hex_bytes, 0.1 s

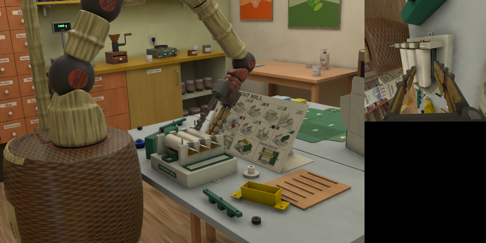R 57 417 1332, -54 75 -38, 63 66 41, 51. Base. Camera 1254, -2 28 96, 100 6 0

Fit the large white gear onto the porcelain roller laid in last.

78287574075180780FBFF800800800
